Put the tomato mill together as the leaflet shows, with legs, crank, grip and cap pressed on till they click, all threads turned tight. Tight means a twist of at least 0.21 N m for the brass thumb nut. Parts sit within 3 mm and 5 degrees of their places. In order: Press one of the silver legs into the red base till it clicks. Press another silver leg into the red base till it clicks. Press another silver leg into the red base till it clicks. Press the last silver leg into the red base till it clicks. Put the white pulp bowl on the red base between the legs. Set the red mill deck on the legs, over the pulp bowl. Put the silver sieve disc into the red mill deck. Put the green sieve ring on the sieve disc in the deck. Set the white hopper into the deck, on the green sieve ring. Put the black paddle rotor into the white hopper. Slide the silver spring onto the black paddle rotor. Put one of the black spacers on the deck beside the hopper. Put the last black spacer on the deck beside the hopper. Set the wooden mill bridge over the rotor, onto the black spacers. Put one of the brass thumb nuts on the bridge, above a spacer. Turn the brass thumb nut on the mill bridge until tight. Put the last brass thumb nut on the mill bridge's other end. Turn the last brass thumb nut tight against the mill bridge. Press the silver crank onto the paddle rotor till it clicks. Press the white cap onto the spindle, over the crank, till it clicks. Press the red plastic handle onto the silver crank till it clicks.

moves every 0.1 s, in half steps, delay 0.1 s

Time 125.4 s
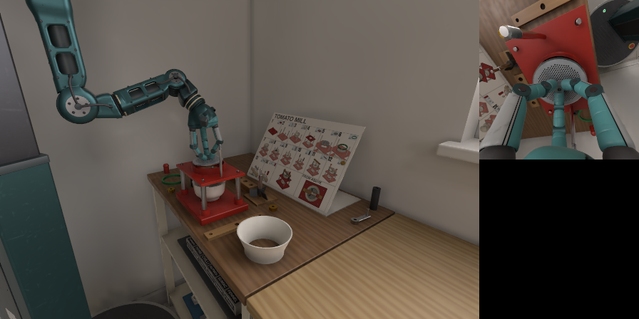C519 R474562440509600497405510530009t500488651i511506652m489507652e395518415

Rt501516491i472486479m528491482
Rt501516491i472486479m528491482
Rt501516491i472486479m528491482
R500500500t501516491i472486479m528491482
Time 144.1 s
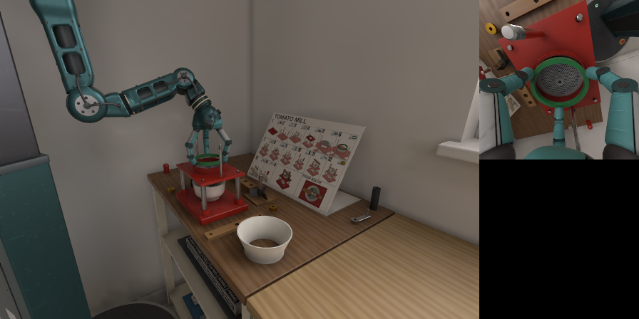C519 R475563441499600501405499530093t500445653i549528652m453527652e400517417

R500512500i478489497m522491497
R500508500i478489497m522491497
Ri478489497m522491497
Ri477489497m522491497
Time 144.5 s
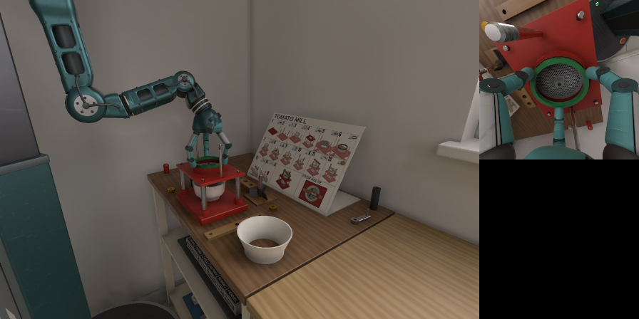C519 R475565441499600501405499530093t500446653i549528652m453527652e400517417

Ri477489497m522491497
R500502500t500508500i483492499m517493499
Rt500503500i494497500m506498500
Rt500499500i501500500m499500500
Rt500499500i501501500
Rt500498500i501501500m499501500
Rt500497500i502501500m498501500
Rt500493500i504503500m494503500
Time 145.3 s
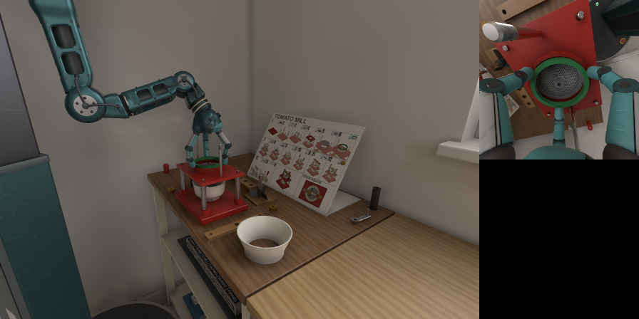C519 R475565441499600501405499530097t500444652i551530652m451528652e400517417

Rt500492500
Rt500493500i502501500
Rt500498500
R500498500t500501500
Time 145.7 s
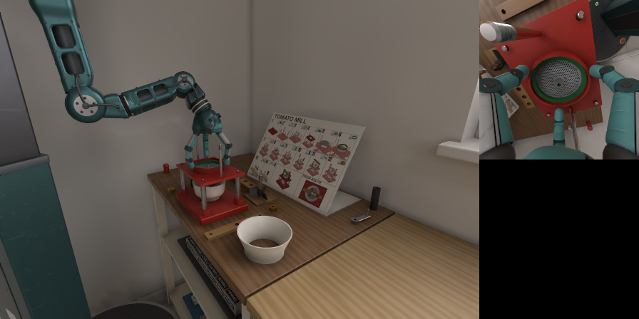C519 R475565441499600501405499530110t500436653i555532652m446531652e400517417

R500486500
R500472500
R502454500
R503442495t500499500i501500500m499501500
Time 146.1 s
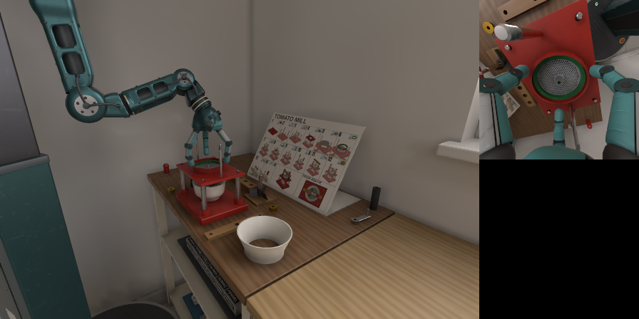C519 R475561441499600501405499530109t500437652i555532652m446531652e401517418

R511452480500502500500
R523476464500504498500t500497500i502501500m498501500
R533500449500504498500t500497500i503502500m497502500
R542514438498504498500i502501500m498501500
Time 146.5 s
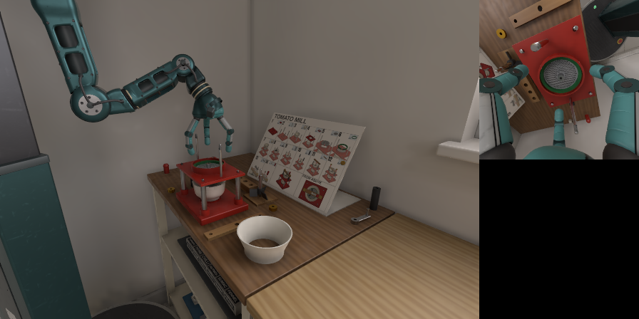C519 R477553437500600501405499531111t500436652i555532652m445532652e403517418

R543522433498506498500t500496500i504502500m496502500
R545524431498506498500t500498500i501501500m498501500
R545524431498506498500t500495500i505503500m495503500
R545522433500506498500t500499500i501501500m499501500
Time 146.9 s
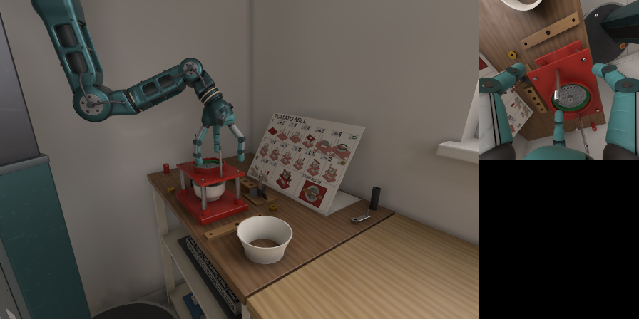C519 R486557423500600500406500535119t500432653i559534653m442534653e407517417

R545522433499506496500t500494500i505503500m495503500
R543522431497506496500t500499500i501501500m499501500
R543522431497506496500t500494500i506503500m494503500
R545522433497506496500t500499500i501501500m499501500
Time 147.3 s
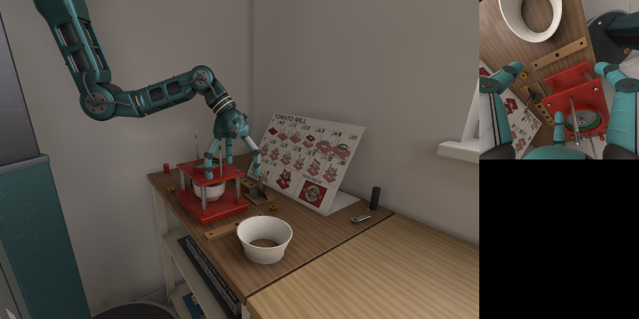C519 R497563407502600499408502539128t500428653i562536653m438536653e415515414

R545524433498506498500t500494500i506503500m494503500
R543522433498504498500t500499500i501501500m499501500
R543522433499506496500t500494500i505503500m494503500
R542524436499506496500t500499500i501501500m499501500
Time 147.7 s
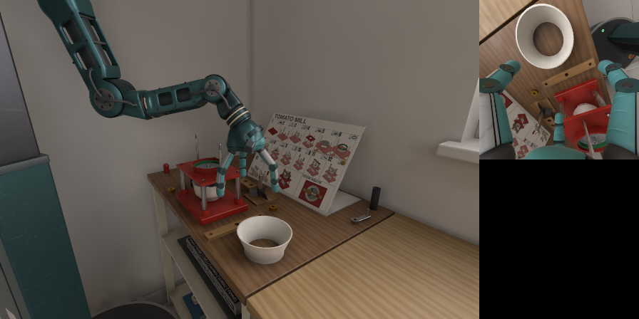C519 R506568392503600498410503543138t500423653i567539653m433539653e425512410

R537530444t500494500i505503500m495503500
R530538453498504498500t500498500i501501500m499501500
R518550471t500496500i503502500m497502500
R508558487
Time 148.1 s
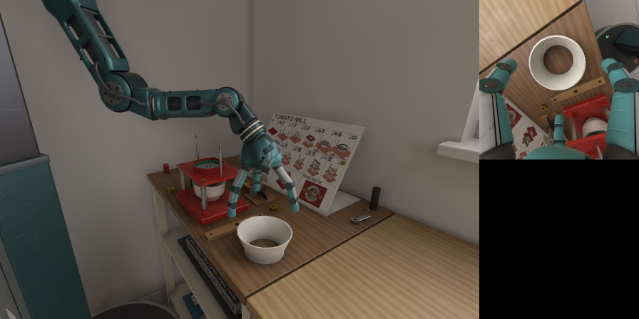C519 R513574382504600498411504546148t500418653i571541653m428541653e431509406

R503552495
R500536498
R500518500
hold
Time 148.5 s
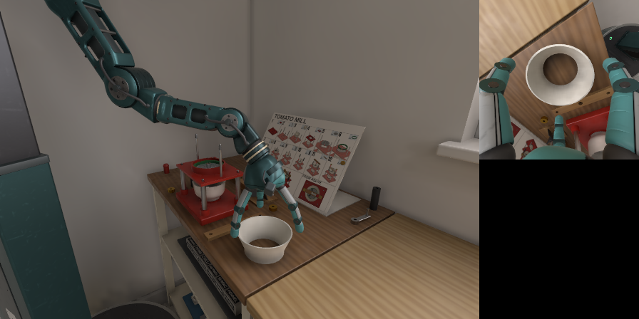C519 R514585380504600498411505546148t500416653i573542653m427542653e436507405

hold
hold
hold
R500508500
R500518500
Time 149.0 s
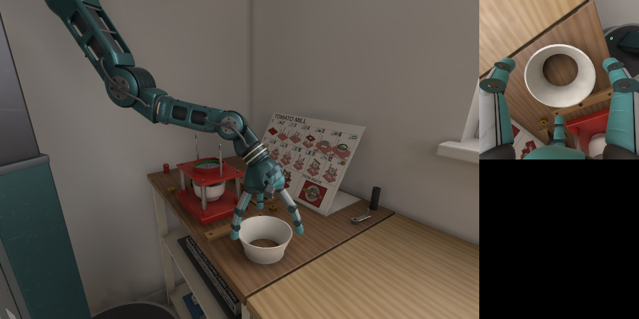C519 R514585380504600498411505546148t500416653i573542653m427542653e436506405

R502532500
R502542500500500498500
R502538500
R500526500
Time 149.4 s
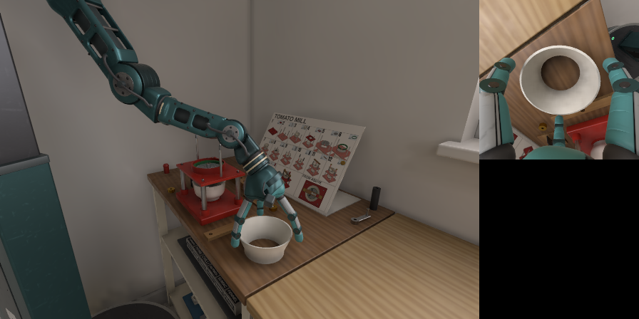C519 R514593380505600498411505546148t500416653i573542653m427542653e441503403

hold
hold
hold
Rt500503500i498499500m503499500
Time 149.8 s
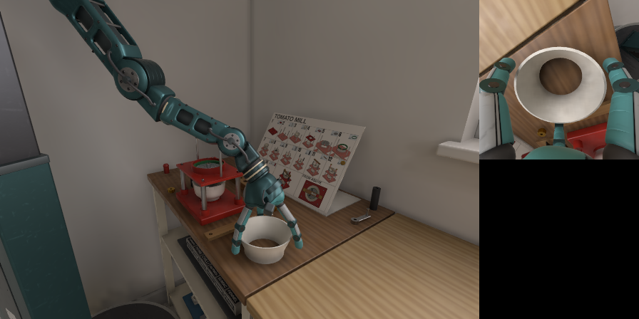C519 R515595380505600498411506546148t500416653i573542653m427542653e442502403

Rt500508500i493496500m507496500
Rt500512500i490494500m510494500
Rt500510500i490494500m509495500
Rt500508500i491495500m509495500
Rt500505500i491495500m509495500
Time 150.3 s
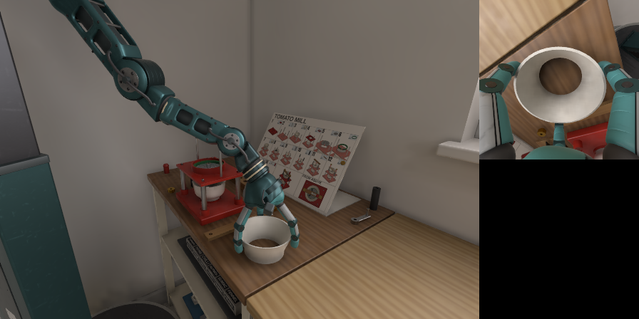C519 R515595380505600498411506546129t500428653i563536653m437536653e442502403

Rt500499501i496498501m503498501
Rt500507503i486492502m513492502
Rt500518503i475485501m525485501
Rt500523502i471483500m529483500
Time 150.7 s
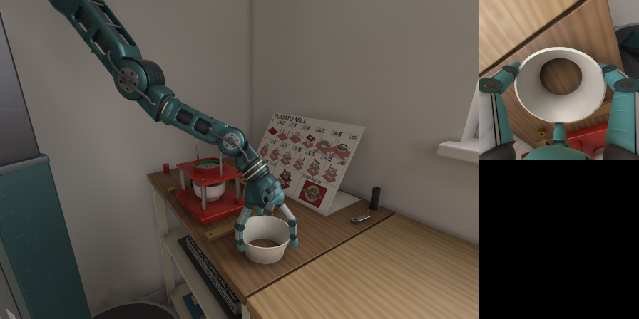C519 R515595380505600497411506546120t500428654i558533653m442533653e442502403

Ri472483499m527483499
R500490502i473483499m527483499
R501478508i473483500m526483500
R508460529502500500500t500521502i473483500m526483500
R511446553504500501500i474482500m526483500
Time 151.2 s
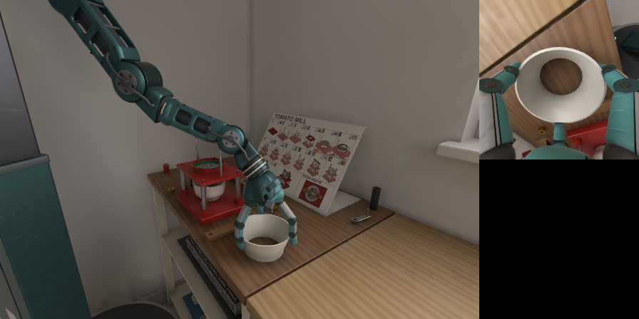C519 R515592381505600498411506546119t500429654i557533653m443533653e438505405

R516436569504500501500i474482500m526482500
R517434578504500501500i474482500m526482500
R518432582504500501500i474481500m525482500
R517432580504500501500i474481500m525482500
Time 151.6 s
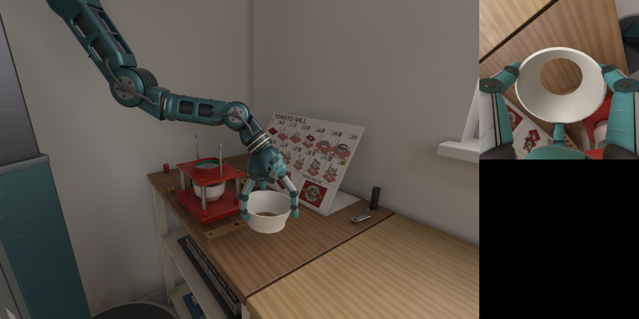C519 R518578396505600501411504546119t500429654i557533653m443533653e436507411

R515432579504500501500i475481500m525481500
R511432579504502501500i475481500m525481500
R501436581i475480500m525481500
R491442582503504504500i475480499m525480499
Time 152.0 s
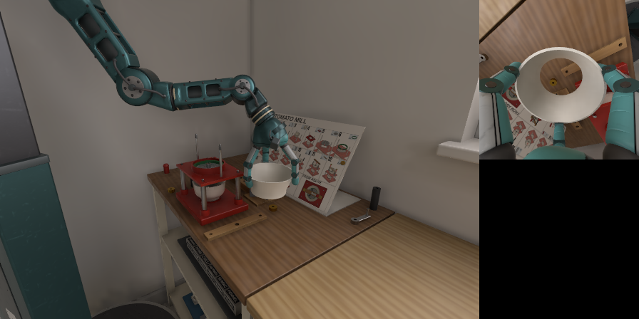C519 R521566411504600503412502547119t500429654i557533653m443533653e437507416

R475450580499508506500i475480499m524480499
R462454578497510505500i475479499m524480499
R446460578497508505500i476479500m524480500
R434468574i476479500m524479500
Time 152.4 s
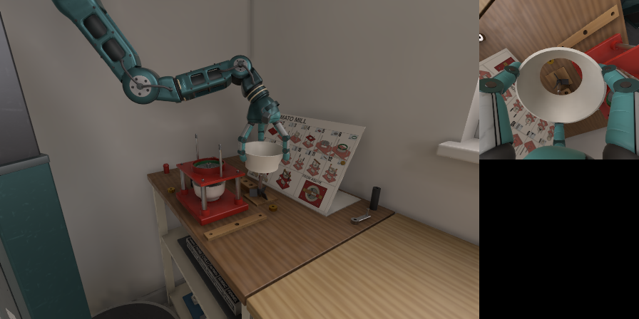C519 R516554428502600502414501551119t500429654i557533653m443533653e436507423

R425476571500496500500i476479500m524479500
R420484564502490498500i476479500m524479500
R418490552503488495500t500521501i476478499m523479500
R420498537503488495500i476478499m523479500
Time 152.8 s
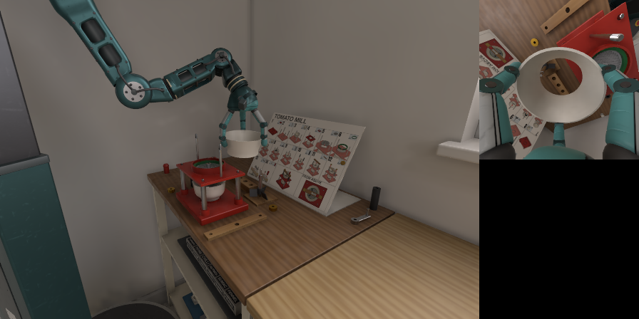C519 R501549443502600501413501550119t500429654i557533653m443533653e426511428

R423508513500492498500i477478500m523479500
R428514492498496500500i477478500m523479500
R434520473496500503500i477478500m523479500
R440524464494502503500i477478500m522479500
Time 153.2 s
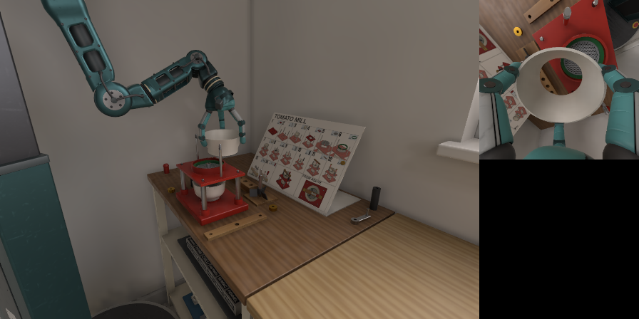C519 R485550447505600502411504545119t500429653i557533653m443533653e412515424

R455520468i477478500m522479500
R473512480496502501500i478478500m522478500
R489504491498502502500i478478500m522478500
R496502499i478478500m522478500
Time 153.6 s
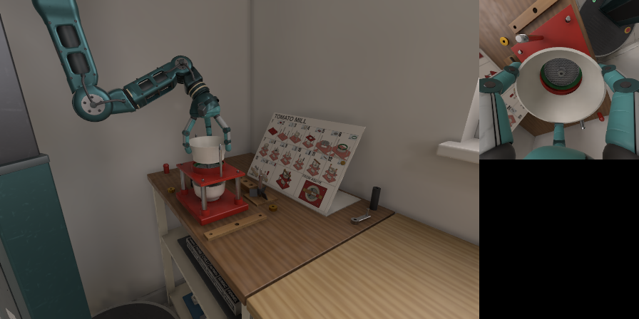C519 R474554441504600498411504546119t500429653i557533653m443533653e402517419

Ri478478500m522478500
Ri478478500m521478500
Ri478477500m521478500
Ri479477500m521478500
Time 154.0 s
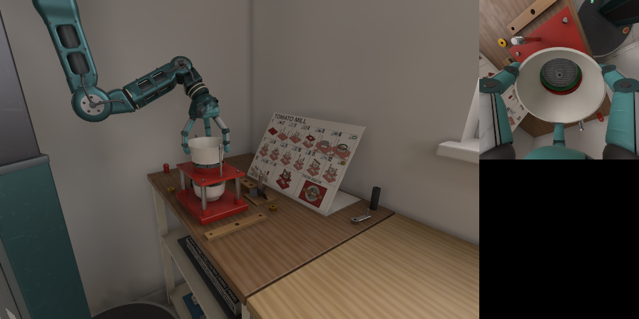C519 R474554441503600498411503546119t500429653i557533653m443533653e402517419

Ri479477500m521478500
Ri479477500m521478500
R502500500i479477500m520478500
R502506500500500498500i479477500m520478500
R502512500499500496500i480477500m520478500
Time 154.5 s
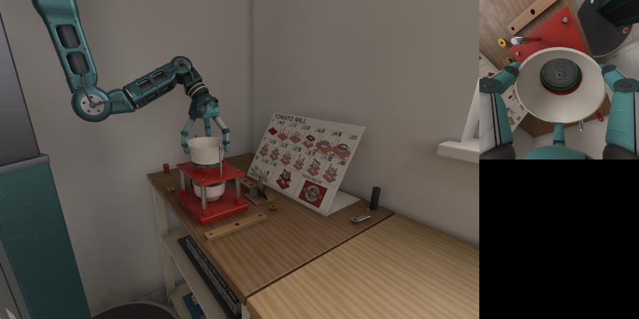C519 R475554441503600498411504546119t500429653i557533653m443533653e402517419

R502516498i480477500m520478500
R502516500i480477500m520478500
R500516500i480477500m520477500
R500514500i480477500m519477500
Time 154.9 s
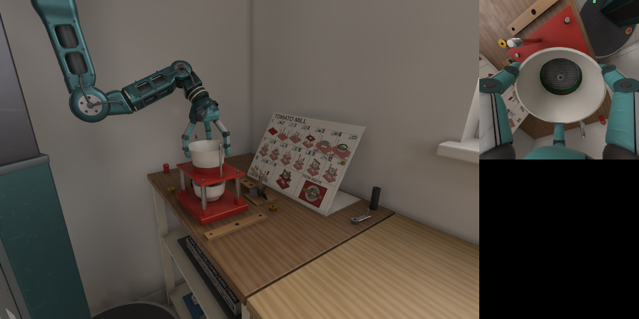C519 R475557440505600498411505546119t500429653i557533653m443533653e401517418

R500508500t500520502i480477500m519477500
Ri481476500m519477500
Ri481476500m519477501
Ri481476500m519477501
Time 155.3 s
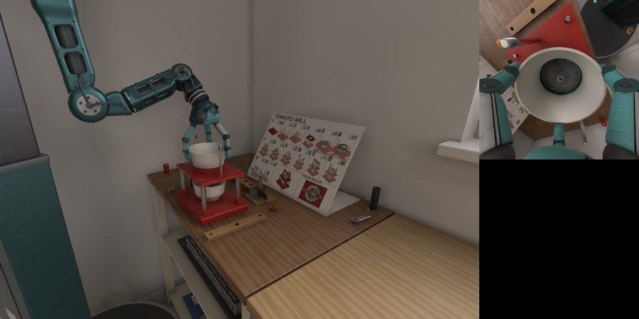C519 R475559440505600498411505546119t500429653i557533653m443533653e401517418

Rt500515502i483486501m516487501
R500502500t500505501i495494501m505494501
Rt500499500i500500501m500500501
Rt500499500i501500500m499500500
Rt500499500i501500500m499500500
R500502500t500499500i501500500m499500500
Rt500496500i505503500m495503500
Rt500490499i511506500m489506500
Ri512507499m488507499
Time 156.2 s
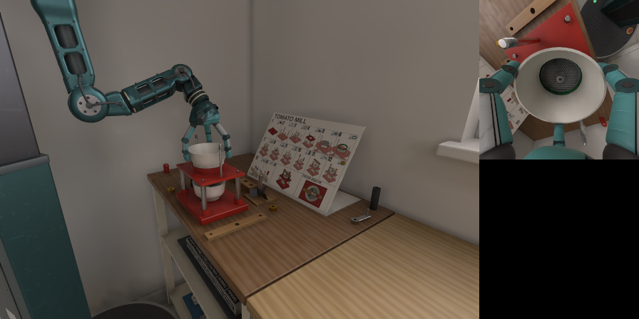C519 R475559440505600498411505546132t500423653i563536653m437537653e400517418

Rt500496500i506504500m494504500
hold
Rm501499500
R500498500t500501500
R500486500
